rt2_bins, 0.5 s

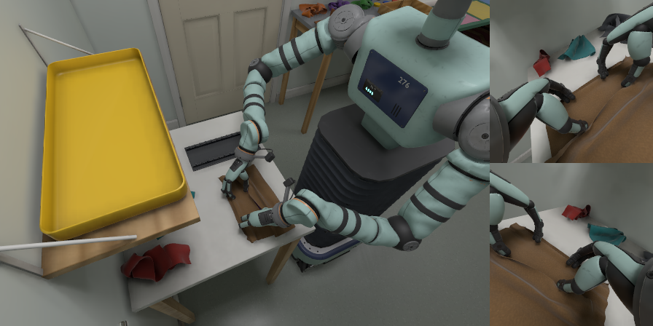R 511 -25 16, -6 37 -93, 99 11 -2, 33, tips 13 18 105, 18 62 106, 4 66 105. L 504 75 16, -5 -37 -93, -100 9 1, 47, tips 13 -10 105, 18 -68 105, 4 -73 105. Base. Camera 673 336 709, -26 -53 -80, -91 40 3

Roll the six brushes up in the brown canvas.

0 125 128 128 128 127 128 99 128 123 128 128 133 128 128 133 127 125 128 128 128 127 126 64 128 132 128 128 124 128 128 125 127 128 128 128
